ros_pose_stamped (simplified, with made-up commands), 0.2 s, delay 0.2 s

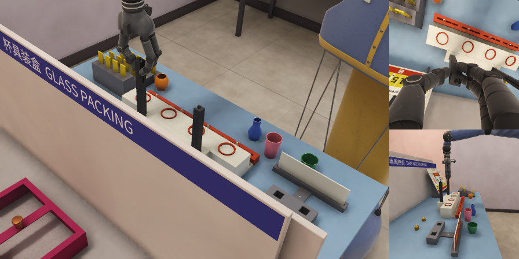R 835 -272 262, -5 5 -100, -48 88 7, 12, tips 0 -18 176, 15 14 177, -15 18 178. Base. Camera 1329 681 942, -45 -61 -65, -83 56 6
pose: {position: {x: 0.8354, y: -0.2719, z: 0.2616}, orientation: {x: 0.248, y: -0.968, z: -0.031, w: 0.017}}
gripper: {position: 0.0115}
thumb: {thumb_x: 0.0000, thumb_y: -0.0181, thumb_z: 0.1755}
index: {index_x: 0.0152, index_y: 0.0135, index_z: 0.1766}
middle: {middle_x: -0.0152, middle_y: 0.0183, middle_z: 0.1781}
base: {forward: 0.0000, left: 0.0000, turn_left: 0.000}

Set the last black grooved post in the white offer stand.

pose: {position: {x: 0.8393, y: -0.2711, z: 0.2535}, orientation: {x: 0.247, y: -0.968, z: -0.030, w: 0.016}}
gripper: {position: 0.0001}
thumb: {thumb_x: 0.0000, thumb_y: -0.0073, thumb_z: 0.1708}
index: {index_x: 0.0152, index_y: 0.0139, index_z: 0.1767}
middle: {middle_x: -0.0152, middle_y: 0.0029, middle_z: 0.1718}
base: {forward: 0.0000, left: 0.0002, turn_left: 0.000}
